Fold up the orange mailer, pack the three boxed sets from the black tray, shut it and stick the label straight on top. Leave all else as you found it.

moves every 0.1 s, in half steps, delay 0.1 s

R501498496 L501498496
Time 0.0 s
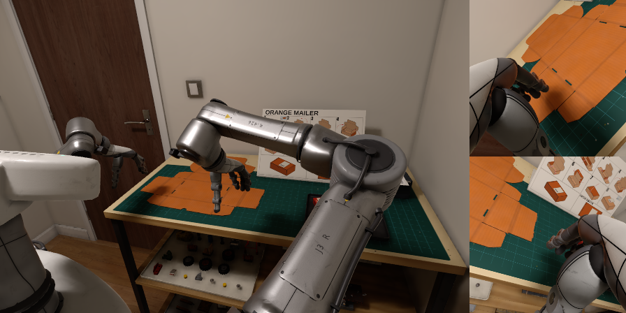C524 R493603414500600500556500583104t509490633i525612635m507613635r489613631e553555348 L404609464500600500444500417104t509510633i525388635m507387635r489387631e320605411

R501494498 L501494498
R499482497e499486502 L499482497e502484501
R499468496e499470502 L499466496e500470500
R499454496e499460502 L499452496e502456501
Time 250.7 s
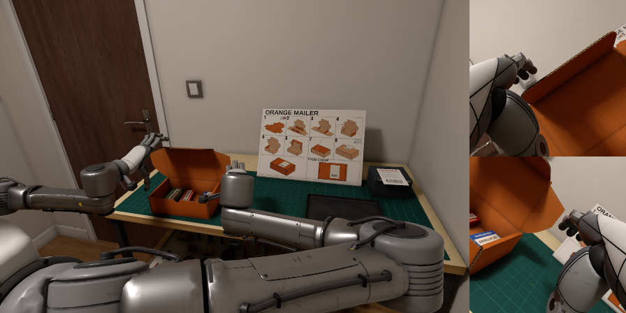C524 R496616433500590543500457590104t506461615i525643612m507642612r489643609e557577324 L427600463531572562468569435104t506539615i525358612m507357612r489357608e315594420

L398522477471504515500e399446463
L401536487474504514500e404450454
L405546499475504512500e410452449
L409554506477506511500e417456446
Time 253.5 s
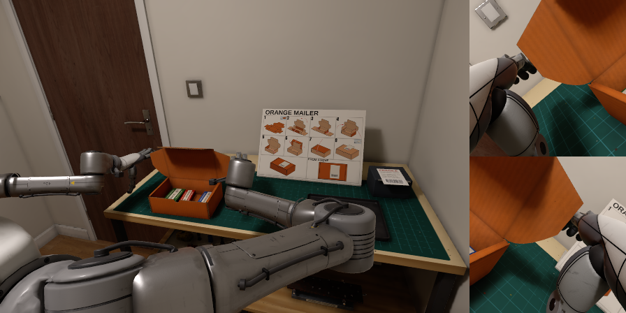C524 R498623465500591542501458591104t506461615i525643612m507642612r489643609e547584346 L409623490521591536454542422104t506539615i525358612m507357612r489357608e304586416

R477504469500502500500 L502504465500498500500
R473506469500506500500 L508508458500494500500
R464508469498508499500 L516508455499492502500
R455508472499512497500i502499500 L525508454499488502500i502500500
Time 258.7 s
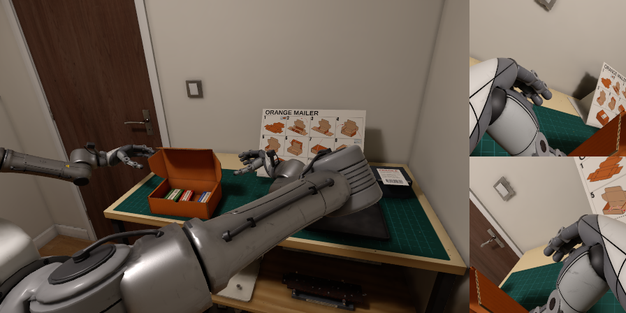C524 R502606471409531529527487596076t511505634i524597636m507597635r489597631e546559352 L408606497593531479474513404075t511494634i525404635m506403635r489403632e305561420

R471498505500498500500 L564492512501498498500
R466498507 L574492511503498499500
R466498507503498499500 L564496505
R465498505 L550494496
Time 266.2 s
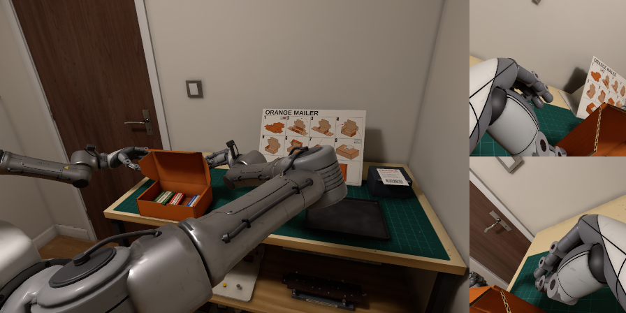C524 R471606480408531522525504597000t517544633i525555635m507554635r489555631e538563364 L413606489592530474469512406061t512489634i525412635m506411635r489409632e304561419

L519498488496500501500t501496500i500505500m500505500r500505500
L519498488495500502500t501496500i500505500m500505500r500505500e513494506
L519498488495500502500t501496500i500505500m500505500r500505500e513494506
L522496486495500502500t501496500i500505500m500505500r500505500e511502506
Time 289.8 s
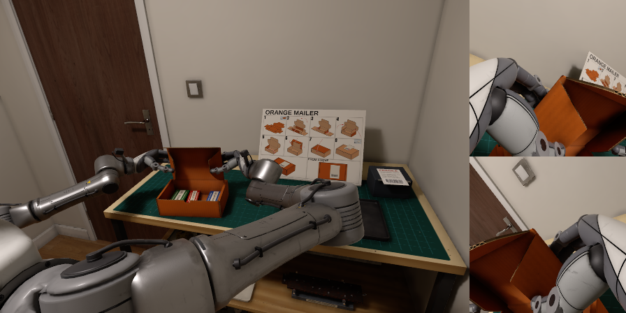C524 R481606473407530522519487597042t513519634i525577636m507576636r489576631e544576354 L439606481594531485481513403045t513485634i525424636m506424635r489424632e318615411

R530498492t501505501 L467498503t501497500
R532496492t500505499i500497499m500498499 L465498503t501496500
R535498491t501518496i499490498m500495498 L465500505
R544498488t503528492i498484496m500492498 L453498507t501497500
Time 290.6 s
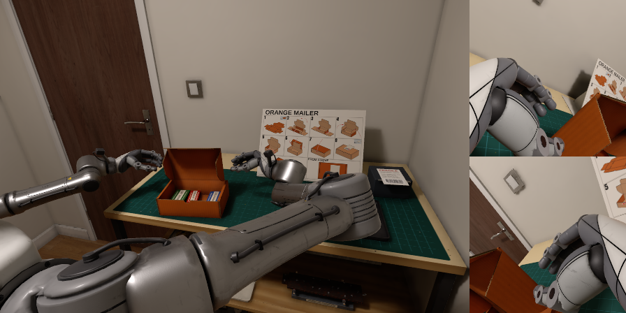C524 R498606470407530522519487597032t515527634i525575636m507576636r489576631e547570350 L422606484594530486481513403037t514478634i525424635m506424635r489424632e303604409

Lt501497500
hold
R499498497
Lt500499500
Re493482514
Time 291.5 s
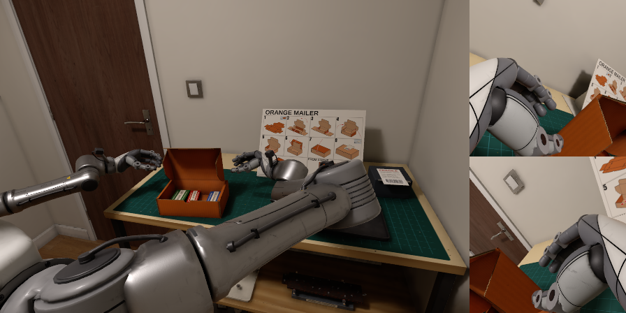C524 R498606470407530522519487597034t514526634i525576636m507576636r489576631e545562353 L422606485594530485481513403034t514474634i525424635m506424635r489424632e302604409

R506486513502506494500t499496500i500504500m500504500r500504500e486472516 L499498497504508508500t499504500i500496500m500496501r500496500
R512478525505512491500e492488510 L502502494506518513500e489362543
R517474529506516489500 L494502500507518515500m500498500
R515474524505514491500 L491502501505514515500
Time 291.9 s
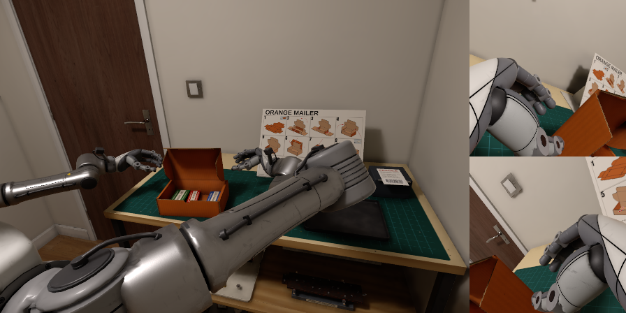C524 R501603474410533528524484596041t514523634i525579636m507579636r489580631e544558355 L422607484591536479472514405041t514478634i525421636m506421636r489420632e301581416

R513480517503510492500e499506504 L479498505506508513500e539326533
R511482517503510492500e496502505 L477492507506508513500e540378520
R510482514503510492500 L482496504506510513500
R511478518503512492500 L485502501505514517500
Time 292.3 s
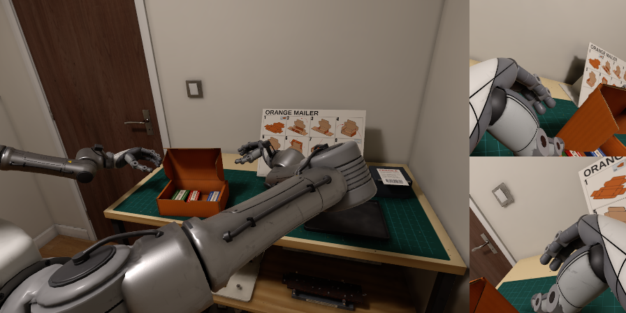C524 R504600479415538536531480593042t514522634i525580636m507580636r489580631e544557354 L418607486586544474464516408042t514478634i525420636m506421635r489420632e307555420

R516470527502516488500 L485502501508520520500
R520468528499518485500 L487502502511524523500
R517468523497516484500 L486502504510526525500
R515472518496514486500 L483502505510526525500e552468514
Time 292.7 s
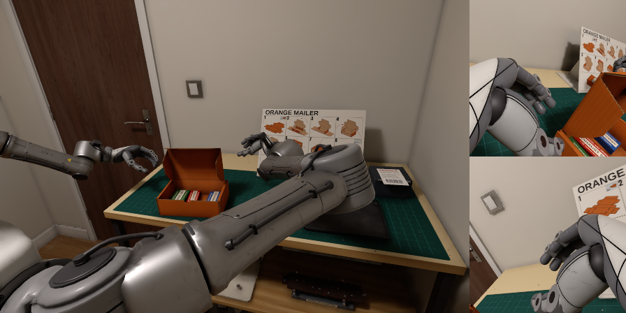C524 R508594485423545545539477589042t514522634i525580636m507580636r489580631e545561353 L414609486574558466449515415042t514478634i525420636m506421635r489420632e316543422

R514474513495512485500 L483500505511526523500e546484514
R514476509492512487500 L483502505511526523500e543494515
R506474506492510487500 L486500504510526525500e543498515
R502480501490506486500 L486500504510524525500e540502514
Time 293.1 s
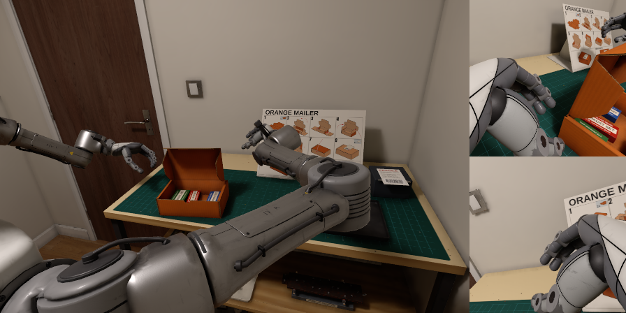C524 R511590488432555548544478587042t514522634i525580636m507580636r489580631e545566353 L410610488555572459432511428042t514478634i525420636m506421635r489420632e324540424

R499480497489504488500 L488498504511524523500e542504514
R496480492488502487500e492464512 L489498502507520517500e536508513
R494482487486498487500e490460509
R489482483486496487500 L498498499
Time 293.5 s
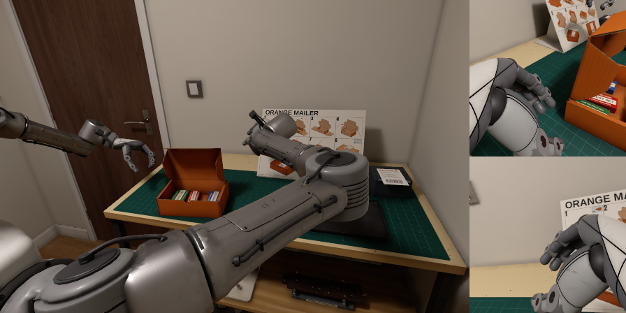C524 R512587488439565545544481588042t514522634i525580636m507580636r489580631e544558354 L407610489538582456420504440042t514478634i525420636m506421635r489420632e328539425

R486482480485494488500
R483480477483490488500
R479482474483488488500e490478511
R476482471483486488500e490482509
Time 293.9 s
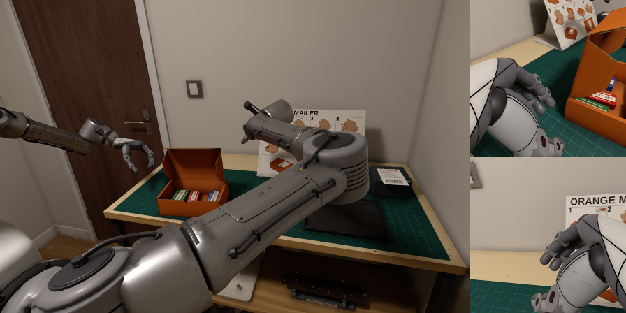C524 R509584484442575533537488592042t514522634i525580636m507580636r489580631e543551354 L407610489537582456420504440042t514478634i525420636m506421635r489420632e329540426

R476482466483484488500
R473478461483480488500
R470478458484478490500
R470476453484476490500
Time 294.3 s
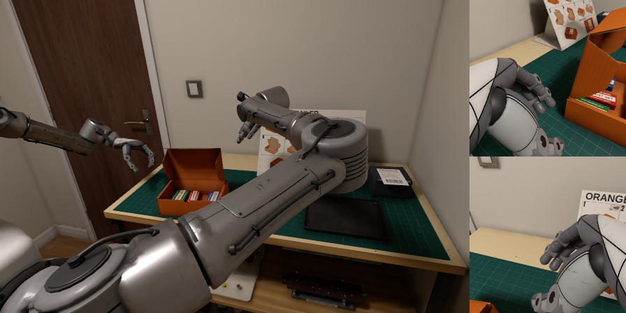C524 R504581476446582517525496597042t514522634i525580636m507580636r489580631e542546354 L407610489537582456420504440042t514478634i525420636m506421635r489420632e329539426

R470476452484474490500
R470474447485472488500
R468472445487470489500
R454478467486476485500e473474529
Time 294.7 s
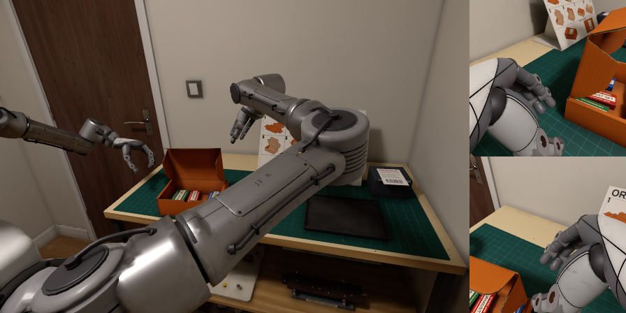C524 R497576465451587498506505600042t514522634i525580636m507580636r489580631e542542354 L407610489538582456420504440042t514478634i525420636m506421635r489420632e329539426

R430490505485486476500e442466562
R410500532484494467500e417466586
R403506540485496463500e403470589
R403504540487498464500e394474586
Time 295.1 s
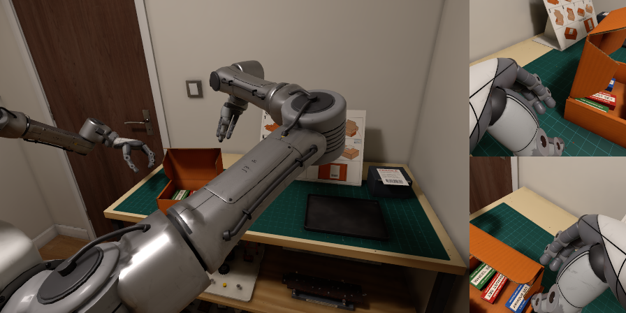C524 R483575466469594484498517599042t514522634i525580636m507580636r489580631e528534367 L407610489537582456420504440042t514478634i525420636m506421635r489420632e329540426

R407504537489498464500e382476584
R412514533490498467500e380484577 L502496494502500501500
R422528528492498470500
R447544520495498479500
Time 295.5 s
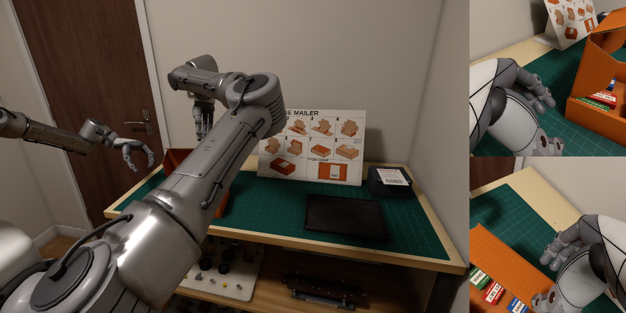C524 R465578474492596474501526597042t514522634i525580636m507580636r489580631e505530382 L407610489537582456420504440042t514478634i525420636m506421635r489420632e329539425

R478556507
R499546497501500498500
R504522495
hold
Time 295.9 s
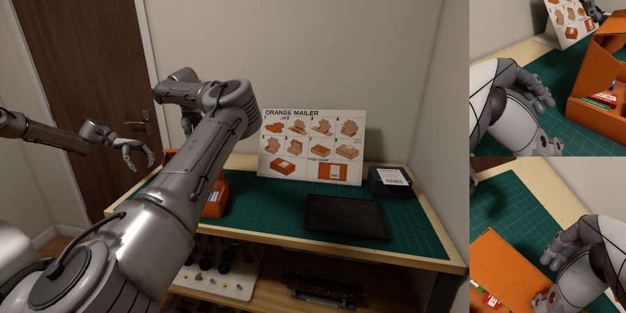C524 R461587476499596472502528596042t514522634i525580636m507580636r489580631e502534385 L407611489537582456420504440042t514478634i525420636m506421635r489420632e329539426

hold
Rt500500499
hold
R503498497t500501499
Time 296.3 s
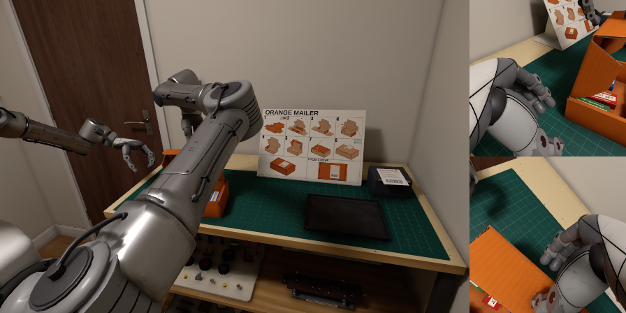C524 R460588476499596472502528596043t514521634i525580636m507580636r489580631e502534385 L407610489537582456420504440042t514478634i525420636m506421635r489420632e328539425

R506498496 L503498497
R506498496t500501500 L503500499
hold
hold
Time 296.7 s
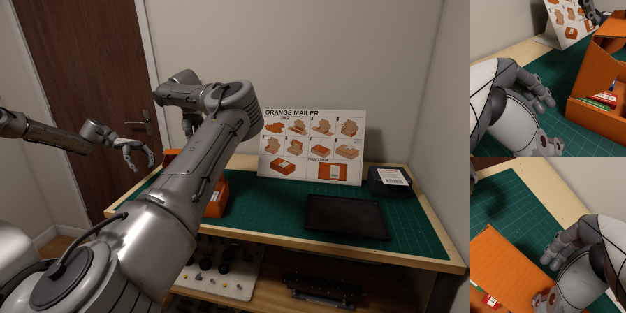C524 R461588476499596473502528596042t514522633i525580636m507580636r489580631e503534385 L407611489537582456420504440042t514478634i525420636m506421635r489420632e329540426

hold
R500516494
R501534492t500500501
R500544487
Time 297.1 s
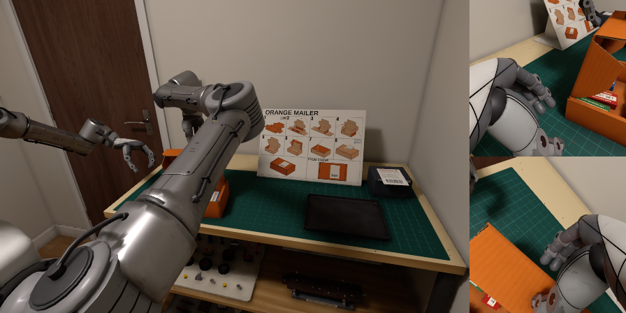C524 R461591475499596473502527596043t514521634i525580636m507580636r489580631e503536385 L407611489537582456420504440042t514478634i525420636m506421635r489420632e329540426

R500544481503500499500t500502501
R500536470507500498500e527508488
R499528461511500500500e536500481
R498526457517500500500t501505500
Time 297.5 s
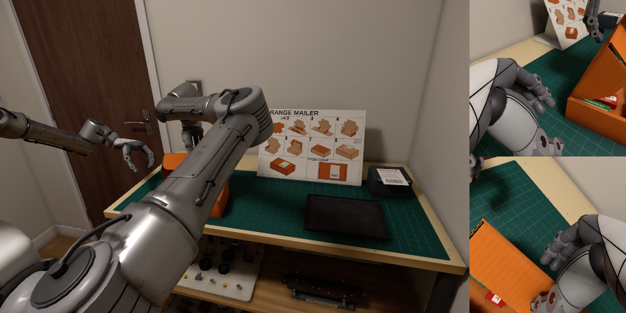C524 R460598470500597477503523597045t513519635i525580636m507580636r489580631e509537382 L407611489537582456420504440042t514478634i525420636m506421635r489420632e329540426

R498528457523500500500t501506499
R498528457530500500500
R497528461532500500500t501506499 L505498498502502501500
R497522471523498502500i500498499 L516502503509512503500e521524512
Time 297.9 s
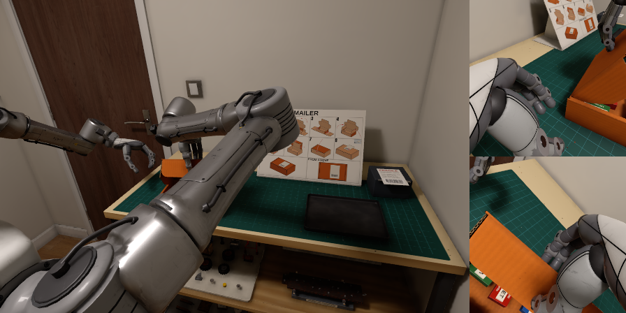C524 R459603463501600497503503600045t514520634i525581636m507580636r489580631e521539375 L407611489537582457420504440042t514478634i525420636m506421635r489420632e329540426

R500516483512498502500t501506499i500497499 L530508512518522508500e536540517
R499512491506500502500 L536514517524526510500e546548520
R501510492506500502500i500496500m500498499 L536514517526528511500e549548517
R501510492506500500500i500496500 L535510514526528511500
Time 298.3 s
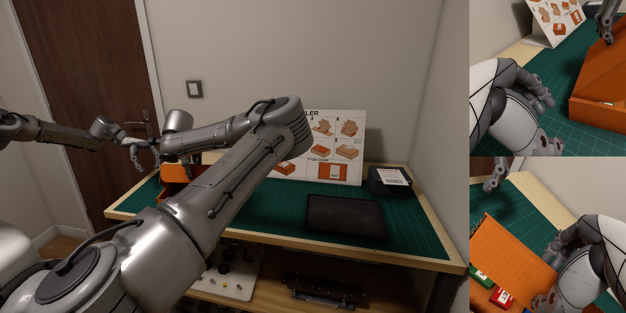C524 R459605461500600505503495600045t514520634i525581635m506581636r489580631e524541373 L414614493524590465410507457042t514478634i525420636m506421635r489420632e337548429

R501510492506500500500t501505499i500499500r500499500 L538510513524528510500
R501510492506498500500t501508499i500497500m500498500r500496500 L542510513525528509500
R501510492506498500500t501509499 L548514508525526509500
R501510492506500500500t501509499 L566518500525526507500
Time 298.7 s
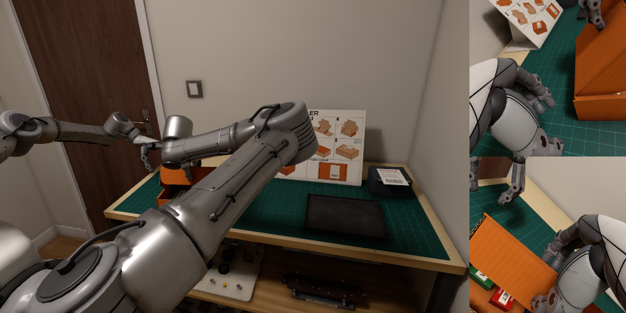C524 R459606460500599511503489599045t514520634i525581635m506580635r489577631e526544372 L422617496511597478403506477042t514478634i525420636m506421635r489420632e349552431

R501510492506500500500t501509499 L584522491526526505500
R500510494506500500500t501508499 L597524483527526503500
R500512494504500499500t501508499 L601524478525524502500
R500512494504500499500t501508499 L585526475520518503500
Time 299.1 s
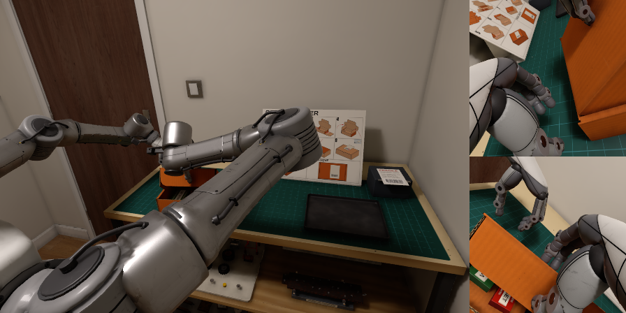C524 R458607459500599516503484599044t514520634i525581636m507580635r489576631e528546371 L441622495506600494400506497042t514478634i525420636m506421635r489420632e364557431

R500512494506500500500t501509499e504512499 L563528471513510500500
R500512494506500500500t501509499 L540526470507504498500
R500510494504500499500t501509499 L525524471
R499508496503500499500t501509499 L512514483
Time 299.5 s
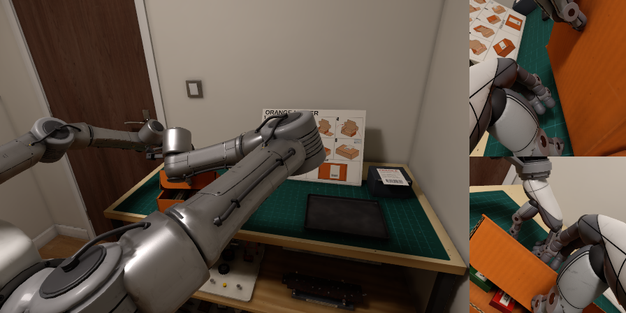C524 R458608458500598521503479598044t514521634i525581636m507581636r489576631e529548371 L452628489505600500400505503042t514478634i525420636m506421635r489420632e368558431

Rt501508499 L503504492500500500500
Rt501507499
Rt501506499i500498499
hold
hold
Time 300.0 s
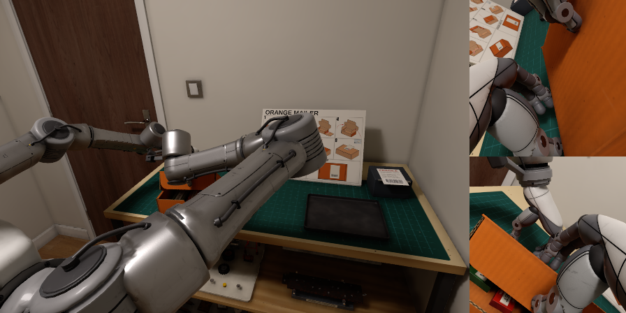C524 R458609458501598521503479598045t514520634i525581635m507580635r489576631e529549371 L452629489505600500400505503042t514478634i525420636m506421635r489420632e368558431

Rt501509499i499497500
Rt501509499 L494500498
Rt501509499
Rt501509499
Rt501509499
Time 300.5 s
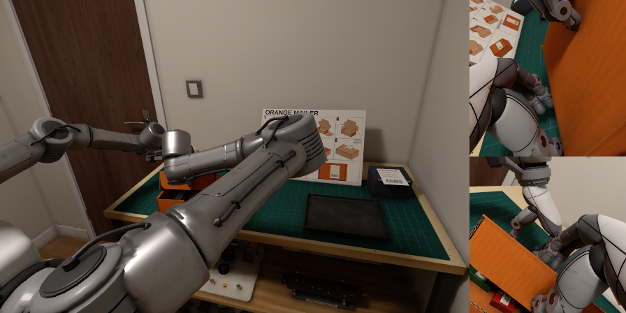C524 R458609458501598521503479598044t514520634i524581635m506581635r489576631e529549371 L452629489505600500400505503042t514478634i525420636m506421635r489420632e368558431

Rt501509499
R501508496503500499500t501508499 L499498497
R500518489513500498500t501508499
R497526484523500500500t501508499
R498532482527500501500t501508499
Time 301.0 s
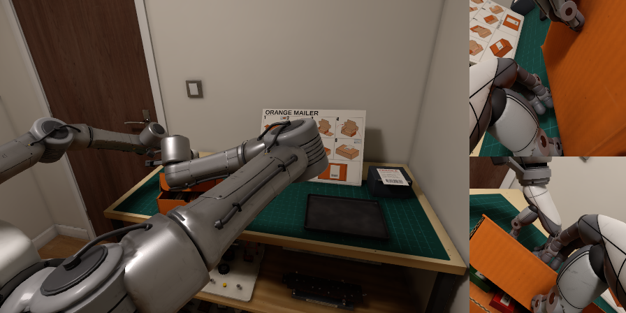C524 R458611457501595531503469595044t514520634i524581635m506581635r489576631e531554370 L452629489505600500400505503042t514478634i525420636m506421635r489420632e368558431

R498534482528500499500t501508499
R497534484528500499500t500508499
R498528489523500500500t500508499e507558492
R498518493513500500500t500508499e501532498
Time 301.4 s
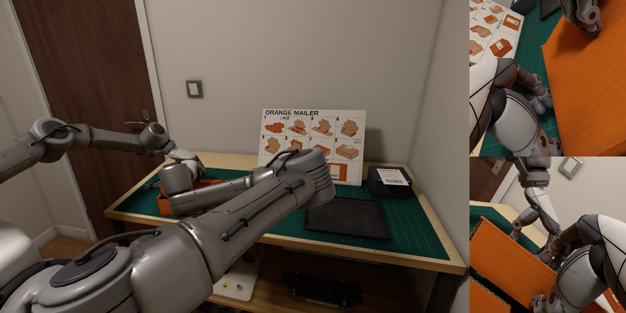C524 R458616454502587549502451587044t514521634i524581635m506581636r489576631e534568368 L452629489505600500400505503042t514478634i525420636m506421635r489420632e368558431

Rt500508499r500499500e497510503
Rt500508499
Rt500507499
R499500497494500500500t500506499i500497500
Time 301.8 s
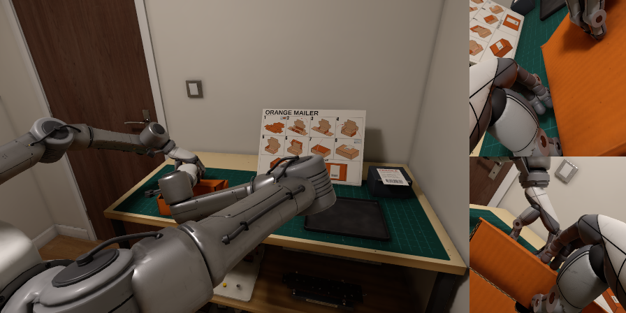C524 R458617454502586550503450586044t514521634i524581635m506581636r489576631e534569368 L452629489505600500400505503042t514478634i525420636m506421635r489420632e368558431

R499500496478500501500t500506499
R499500496466500501500t500506499
R498500495460500501500t500505499i500498499
R498502493461500501500t500505499e483438513
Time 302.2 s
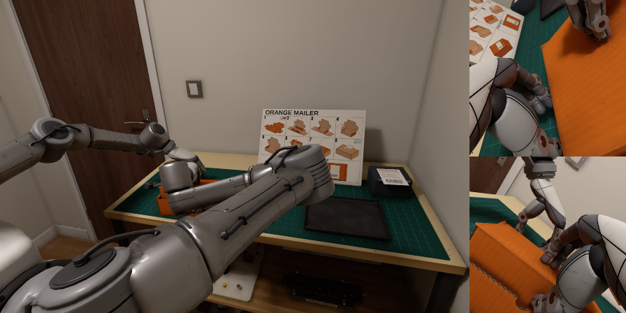C524 R458618453501595532503468595045t514521634i525581635m507583636r489575631e532561369 L452629489505600500400505503042t514478634i525420636m506421635r489420632e368558431

R497508490468500501500t500506499m500495499
R497510490477500500500t500506499i500498500
R498506493487500500500t500505499r500504500
Rt500501500
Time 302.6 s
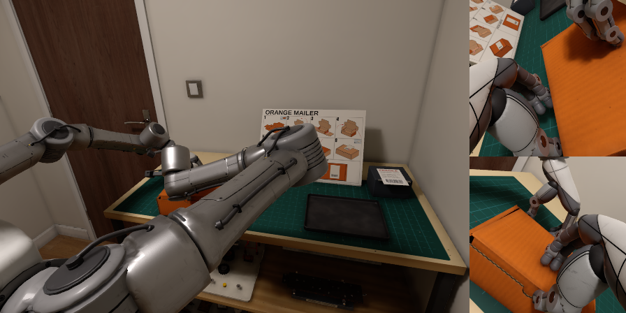C524 R457620451500599515503485599035t515528633i525578635m507580635r489576631e530553371 L452629489505600500400505503042t514478634i525420636m506421635r489420632e368558431

Rt499498501m500499500
Rt499497501i500501501
R499502497496500501500t499494501i500502501m500501500r500501500
R497508497489500500500
R497508497489500500500
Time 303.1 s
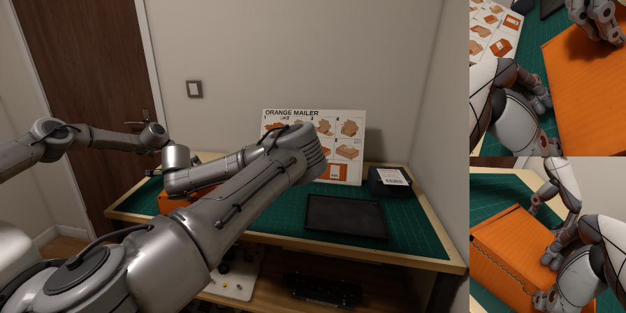C524 R457621451500599512503488599039t514524634i525579636m507580635r489580631e529553371 L452629489505600500400505503042t514478634i525420636m506421635r489420632e368558431

R499504497494500500500t500499500
Ri501501500
hold
R499498497
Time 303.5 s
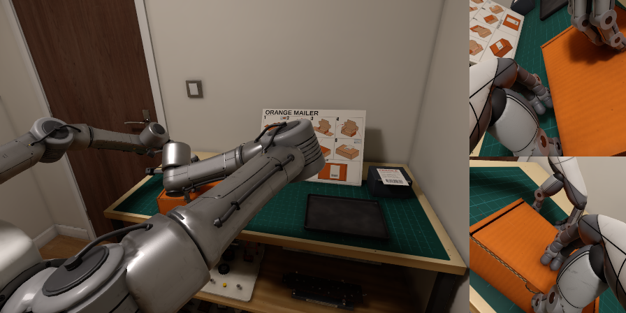C524 R457621450500600508503492600042t514522634i525580636m507580635r489580632e529552371 L452629489505600500400505503042t514478634i525420636m506421635r489420632e368558431

R498500499498500499500 L499498496
R496504499496500499500
R496508499496500501500 L499498496
R499512497i500499500
R499508497
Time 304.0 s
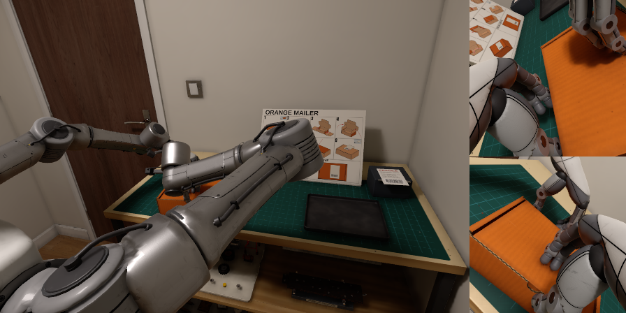C524 R457622450500600506503494600042t514522634i525580635m507580635r489580632e528552372 L452629489505600500400505503042t514478634i525420636m506421635r489420632e368558431

R499508496498500499500
hold
hold
R499486496t501504500i500496500m500497500r500496500 L497474501t500503500i500497500m500497500r500497500
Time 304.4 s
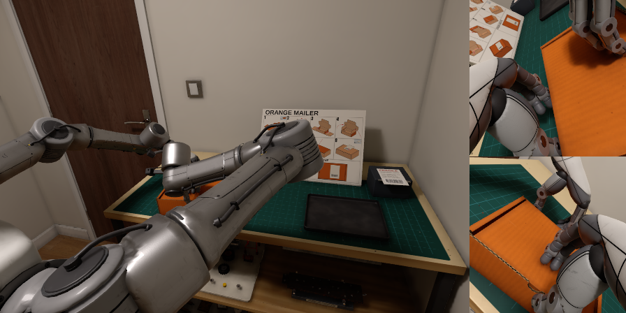C524 R457622450500600506503494600042t514522634i525580635m507580635r489580632e528552372 L452629488505600500400505503042t514478634i525420636m506421635r489420632e368558431

R501464492498500499500t501505500i500495500m500496500r500495500 L495448502t499506500i500494500m500493500r500493500
R512446491505502498500i500495500m500495500r500495500 L490434503t499509500i500490500m500490500r500490500
R524444491513506498500t501504500i500495500m500496500r500495500 L484436499499500502500t498511500i500489500m500489500r500489500
R539458492520510496500t501504500i500495500m500496500r500496500e524492474 L460446494501500504500t498511500i500489500m500489500r500489500
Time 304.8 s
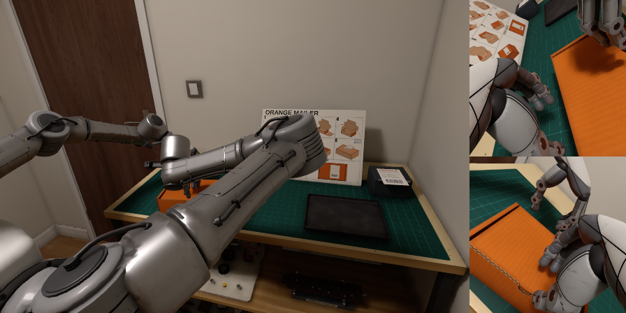C524 R459613449501599510505490599032t515527634i525574635m507575635r489574631e531548369 L450618490505600500400505503060t512487634i525411636m506411635r489410632e366550430

R549474494523512495500t500501500i500499500m500499500e529506472 L434460488501500509500t498511500i500490500m500489500r500489500
R550480496525512494500t501510498i499494499m500497500e531516471 L412474484500500513500i500493500m500493500
R550480496527514495500t500501500i500499500m500499500e529518472 L407480482498500512500
R553482495527514497500t500503499i500497499 L405482480498500512500
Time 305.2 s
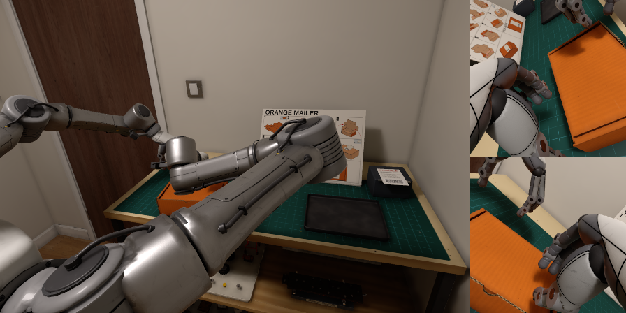C524 R470608449506596528514471595021t516534633i525569635m506572635r489571631e537549362 L434611487498600501400498502081t511497634i525401636m507401635r489400632e353539429

R553482495527512497500t501512497i499493498m500496499 L407484480500502513500
R553482495527512495500t500498500i500501500m500499500 L407484480499502515500e443480488
R553482495527514495500t499496501 L407484482499500515500e445480487
R552482497527514495500 L405484482499500515500e444484485
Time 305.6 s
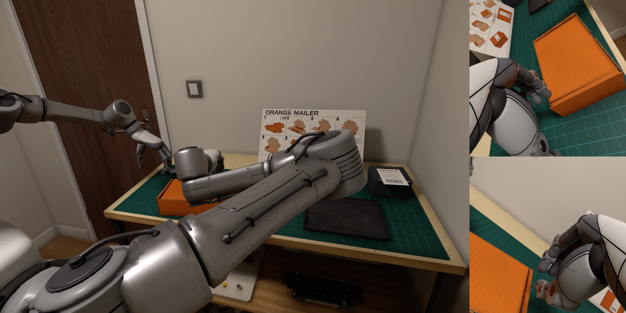C524 R482604449512588545521453586019t516534633i525568635m506570635r489571631e543554355 L414608483488599501401488503081t511498634i525400636m507401635r489399632e339531425

R547484497525512496500 L413484482498500512500e448492486
R529490497516508497500 L445490487
R511496498 L480496495499500504500
hold
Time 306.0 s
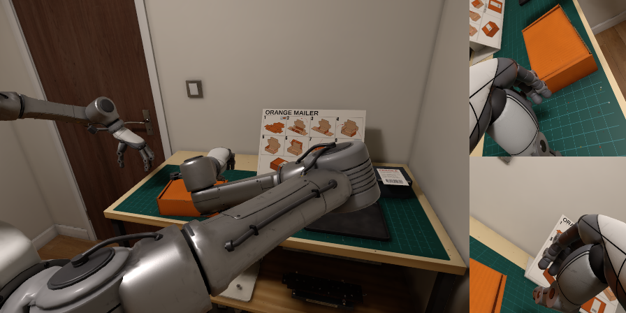C524 R488602449517582555525443578024t515531634i525570635m507571635r489571631e546557352 L401606481483599501401483503081t511498634i525400636m507401635r489399632e331529423

hold
hold
hold
R496496499
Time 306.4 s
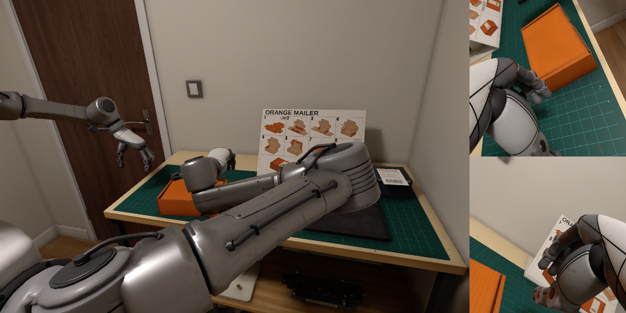C524 R489602449517582554525443578024t515531634i525570635m507571635r489571631e546557352 L402606481483598500402483503081t511498634i525400636m507401635r489399632e331529423

hold
R498498499
hold
hold
B500498500
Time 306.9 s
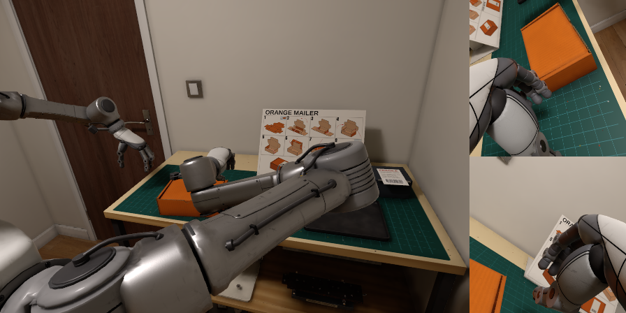C524 R488602450517582554525443578024t515531634i525570635m507571635r489571631e545557353 L402606481483598500402483503081t511498634i525400636m507401635r489399632e331529423

R499498497 B500488500
B500472500
B500459500
B500454500
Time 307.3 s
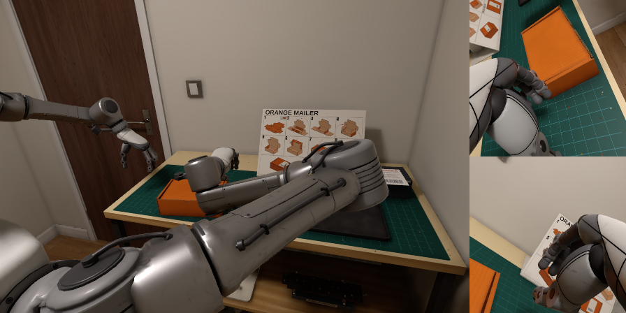C524 R497601447518582554524443578024t515531634i525570635m507571635r489571631e555557349 L410606479483599500401483503081t511498634i525400636m507401635r489399632e341529420

B500459500
B500472500
hold
L482502502
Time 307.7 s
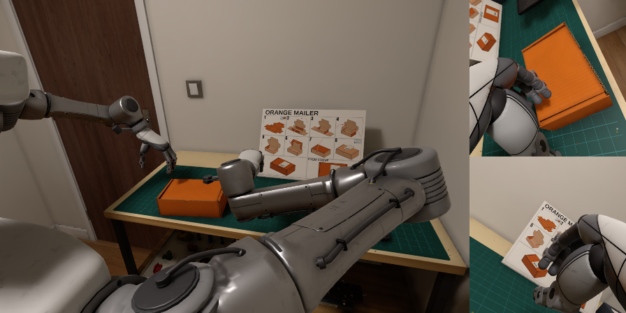C524 R511602442517582555525443578024t515531634i525570635m507571635r489571631e567557346 L425606474482598501402482503081t511498634i525400636m507400635r489399632e352529416

hold
hold
hold
hold
